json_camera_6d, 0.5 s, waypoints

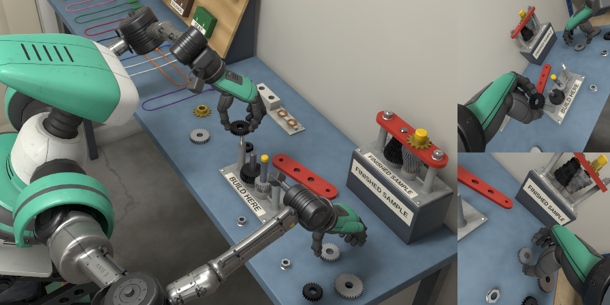R 211 184 1227, 1 73 68, 81 -41 43, 58, tips 15 10 125, 21 83 126, 4 83 126, -12 83 122, -27 86 109. L 27 -60 1317, 2 74 67, -100 1 2, 36, tips 15 -20 125, 21 -70 126, 4 -70 126, -12 -64 122, -28 -65 110. Base. Camera 1001, 1 -74 -67
{"right": {"position": [0.211, 0.184, 1.227], "rotation": [-0.590, -0.544, 0.597, 0.807, -0.409, 0.426], "gripper": 0.058, "thumb": [0.015, 0.010, 0.125], "index": [0.021, 0.083, 0.126], "middle": [0.004, 0.083, 0.126], "ring": [-0.012, 0.083, 0.122], "little": [-0.027, 0.086, 0.109]}, "left": {"position": [0.027, -0.060, 1.317], "rotation": [-0.012, 0.668, -0.744, -1.000, 0.005, 0.021], "gripper": 0.036, "thumb": [0.015, -0.020, 0.125], "index": [0.021, -0.070, 0.126], "middle": [0.004, -0.070, 0.126], "ring": [-0.012, -0.064, 0.122], "little": [-0.028, -0.065, 0.110]}, "base": [0.000, 0.000, 0.000]}

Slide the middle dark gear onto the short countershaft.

{"right": {"position": [0.211, 0.184, 1.227], "rotation": [-0.592, -0.544, 0.595, 0.806, -0.410, 0.426], "gripper": 0.058, "thumb": [0.015, 0.010, 0.125], "index": [0.021, 0.083, 0.126], "middle": [0.004, 0.083, 0.126], "ring": [-0.012, 0.083, 0.122], "little": [-0.027, 0.086, 0.109]}, "left": {"position": [0.059, -0.037, 1.290], "rotation": [0.101, 0.668, -0.737, -0.995, 0.085, -0.059], "gripper": 0.021, "thumb": [0.016, -0.032, 0.123], "index": [0.020, -0.062, 0.125], "middle": [0.004, -0.066, 0.124], "ring": [-0.012, -0.064, 0.122], "little": [-0.028, -0.065, 0.110]}, "base": [0.000, 0.000, 0.000]}
